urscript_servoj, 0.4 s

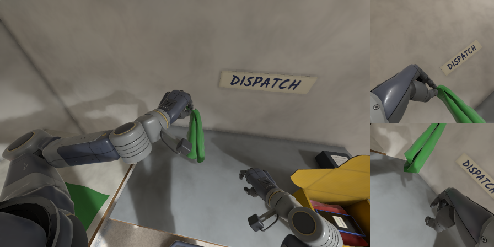R joints 55 -20 -35 138 26 -79 -45, 378 -169 170, 31 9 -95, 88 37 32, 14, tips 14 27 124, 15 68 125, 6 43 74, -10 40 66, -21 39 60. L joints 49 81 -76 133 16 -66 70, 485 65 416, 70 -25 -67, -63 23 -74, 0, tips 15 -38 125, 17 -53 126, 6 -45 63, -10 -43 56, -22 -42 51. Torso joints 619. Base. Head 10 42. Camera 115 15 687, 73 13 -67, 17 -98 0
servoj([0.9628, -0.3573, -0.6057, 2.4035, 0.4593, -1.3859, -0.7785]) # right
rq_move(218) # right
set_thumb([0.014, 0.027, 0.124]) # right
set_index([0.015, 0.068, 0.125]) # right
set_middle([0.006, 0.043, 0.074]) # right
set_ring([-0.010, 0.040, 0.066]) # right
set_little([-0.021, 0.039, 0.060]) # right
servoj([0.8524, 1.4179, -1.3286, 2.3234, 0.2795, -1.1597, 1.2153]) # left
rq_move(255) # left
set_thumb([0.015, -0.038, 0.125]) # left
set_index([0.017, -0.053, 0.126]) # left
set_middle([0.006, -0.045, 0.063]) # left
set_ring([-0.010, -0.043, 0.056]) # left
set_little([-0.022, -0.042, 0.051]) # left
set_torso([0.619])
set_base([0.000, 0.000, 0.0000])
set_head([0.1747, 0.7346])

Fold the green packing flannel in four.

rq_move(219) # right
set_thumb([0.015, 0.027, 0.124]) # right
set_index([0.015, 0.067, 0.125]) # right
set_middle([0.007, 0.043, 0.074]) # right
set_ring([-0.010, 0.040, 0.065]) # right
servoj([0.8591, 1.4292, -1.3196, 2.3003, 0.3218, -1.1142, 1.1934]) # left
set_thumb([0.016, -0.053, 0.120]) # left
set_index([0.019, -0.038, 0.120]) # left
set_ring([-0.011, -0.043, 0.056]) # left
set_base([0.000, 0.000, -0.0001])
